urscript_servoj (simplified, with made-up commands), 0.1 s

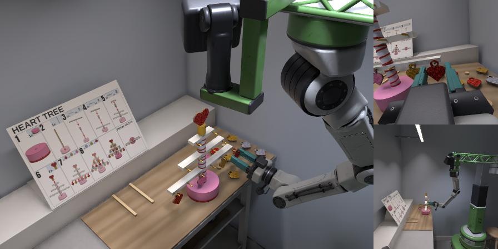R joints -48 -43 28 83 39 54 -9, 624 -246 108, 98 -4 17, -4 -100 0, 43. Torso joints 603. Base. Camera 169 640 962, 50 -64 -58, -81 -59 -4
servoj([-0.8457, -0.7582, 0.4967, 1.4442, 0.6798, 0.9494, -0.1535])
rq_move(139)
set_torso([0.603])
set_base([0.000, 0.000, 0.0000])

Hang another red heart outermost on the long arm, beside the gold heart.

servoj([-0.8635, -0.7432, 0.5186, 1.4328, 0.6809, 0.9356, -0.1499])
rq_move(155)
